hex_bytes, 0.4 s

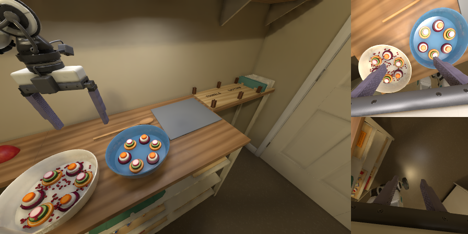R 448 247 91, 0 100 0, 75 0 -66, 60. L -302 246 290, 0 100 0, 98 0 19, 128. Base. Head 15 38. Camera 1338, 0 61 79, 100 0 0

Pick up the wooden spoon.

80080080080080080088289983784D8027FF8E4480800800800800800
